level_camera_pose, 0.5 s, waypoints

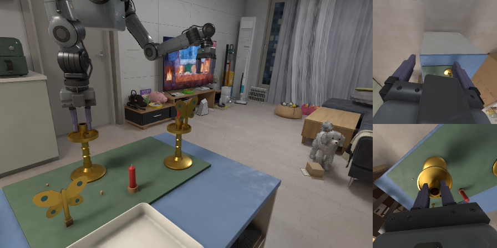R -329 262 652, 0 100 0, 91 0 42, 29. L 107 124 1195, -2 98 -17, 64 -12 -76, 94. Base. Camera 456, 2 34 94, 100 -5 0
R418566413500600500591500542029 L527531549498598483564488424094 B500500500

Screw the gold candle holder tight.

R418566413500600500591500541046
